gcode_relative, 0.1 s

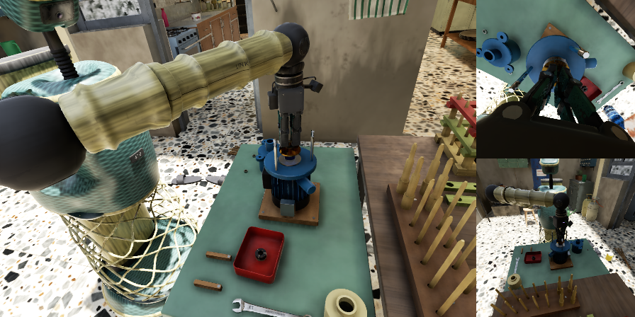R 715 80 235, 0 0 -100, 45 -89 0, 8. Camera 891 -493 597, -42 71 -57, 89 43 -13

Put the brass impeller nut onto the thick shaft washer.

G91 G1 X0.0 Y-0.1 Z-1.0 A-0.4 B0.0 C-10.4 S0.3
